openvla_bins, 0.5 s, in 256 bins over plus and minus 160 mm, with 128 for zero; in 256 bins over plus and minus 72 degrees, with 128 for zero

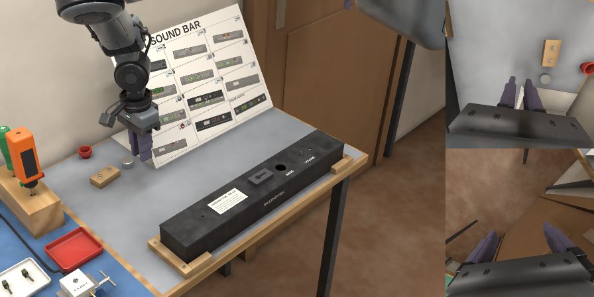R 405 -412 1601, 0 81 58, -100 5 -8, 94. L -184 8 1275, 0 81 59, -69 -42 59, 20. Base. Camera 835, 0 -81 -58

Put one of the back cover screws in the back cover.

128 128 128 128 128 128 255 71 126 146 128 128 128 55 128 128 128
